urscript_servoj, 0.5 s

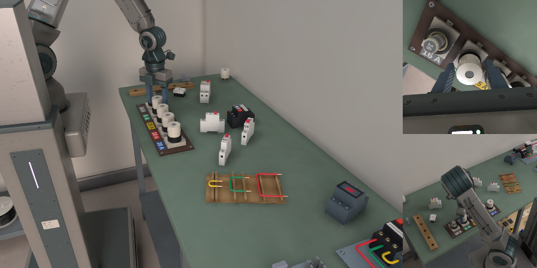R joints 47 32 -45 130 43 34 -84, 87 -375 864, 0 0 -100, -66 -75 0, 53. Torso joints 503. Base. Camera -997 -292 1378, 83 -19 -52, -22 -98 0
servoj([0.8257, 0.5521, -0.7918, 2.2741, 0.7424, 0.5880, -1.4633])
rq_move(132)
set_torso([0.503])
set_base([0.000, 0.000, 0.0000])

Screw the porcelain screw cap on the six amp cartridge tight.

servoj([1.0468, 0.4690, -0.5235, 2.2726, 0.4907, 0.5062, -2.3718])
set_base([0.000, 0.000, 0.0003])
